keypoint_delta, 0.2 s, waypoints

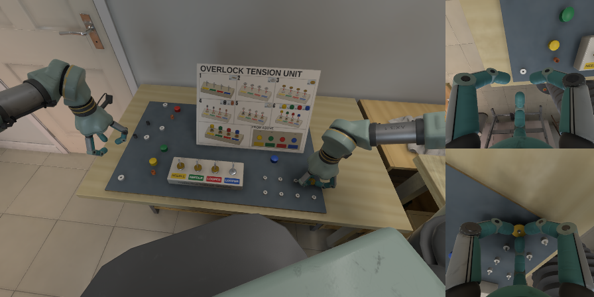R 308 639 356, 0 100 0, -11 0 -99, 19, tips 0 -19 132, 15 8 133, -14 8 133. L -362 518 422, 0 100 0, 95 0 32, 36, tips 0 26 133, 23 -13 133, -23 -13 133. Base. Head -18 51. Camera 657, 0 79 62, 100 0 0

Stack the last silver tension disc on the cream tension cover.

R500500499498500486502500516t500505497i493496495m507496495 L499500500501500500501500499t500500500i500500500m500500500
